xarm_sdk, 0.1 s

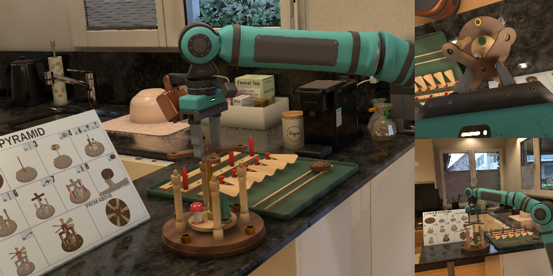R 667 319 1116, 0 0 -100, 20 98 0, 52. Camera 111 1480 1469, 42 -87 -25, -91 -41 -8
arm.set_servo_cartesian([667.2, 319.1, 1115.9, 179.9, -0.2, 168.6])
arm.set_gripper_position(401)

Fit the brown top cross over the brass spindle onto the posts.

arm.set_servo_cartesian([667.2, 319.4, 1109.4, 179.9, -0.2, 168.5])
arm.set_gripper_position(328)
